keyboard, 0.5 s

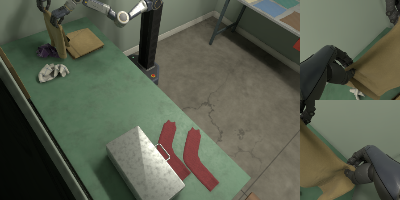R -656 937 1421, -13 97 -20, -57 -24 -78, 2, tips 17 43 122, 21 61 126, 3 60 125, -12 54 122, -27 56 109. L -535 937 1274, -22 97 -10, 88 24 41, 2, tips 17 -44 122, 22 -62 126, 4 -62 125, -13 -56 122, -27 -58 109. Base. Camera 2041, 8 80 59, 100 -10 0

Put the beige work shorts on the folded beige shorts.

R> a3 f41 s2 k3 j5 x2 L> a3 f42 s3 k4 j5 x2
